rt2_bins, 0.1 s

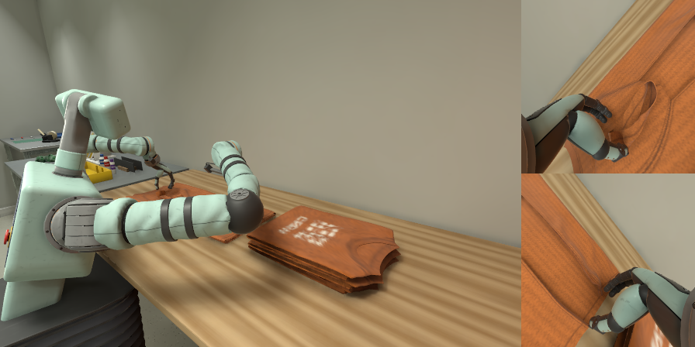R 566 -137 83, -17 -5 -98, 95 24 -18, 45, tips 12 11 105, 18 68 105, 3 69 105. L 472 334 60, -20 -4 -98, -96 -17 20, 49, tips 13 -9 104, 18 -70 105, 3 -70 105. Base. Camera 89 -864 437, 59 76 -27, 78 -62 -4

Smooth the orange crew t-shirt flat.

0 128 128 128 128 128 128 110 128 128 128 128 128 128 128 128 128 129 128 122 129 126 128 100 128 128 128 128 128 128 128 128 128 128 128 128
